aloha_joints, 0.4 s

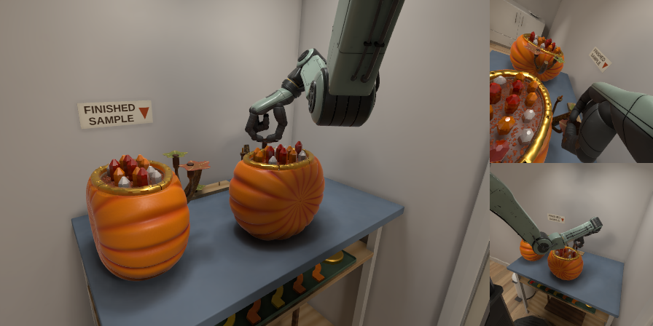R joints 51 23 84 42 -108 -82, 488 -300 214, 1 6 -100, 71 70 5, 2, tips 23 40 128, 24 67 131, 8 54 76, -14 52 68. Torso joints 818. Base. Camera -12 336 414, 64 -70 -31, -74 -68 2
[0.893, 0.397, 1.473, 0.728, -1.888, -1.429, 0.01, 0.023, 0.040, 0.128, 0.024, 0.067, 0.131, 0.008, 0.054, 0.076, -0.014, 0.052, 0.068, 0.818, 0.000, 0.000, 0.000]

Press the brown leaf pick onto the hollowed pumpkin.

[0.886, 0.402, 1.483, 0.734, -1.899, -1.425, 0.03, 0.023, 0.039, 0.128, 0.024, 0.068, 0.131, 0.008, 0.053, 0.076, -0.014, 0.052, 0.068, 0.818, 0.000, 0.000, 0.000]
